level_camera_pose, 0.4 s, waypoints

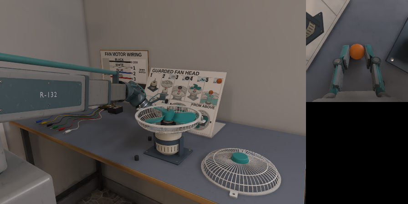R 43 382 901, 64 77 -4, -7 0 -100, 30. Base. Camera 412, -1 27 96, 100 2 0
R511596475564577496493500400030 B500500500

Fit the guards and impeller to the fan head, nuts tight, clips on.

R507568482556577531550500413000
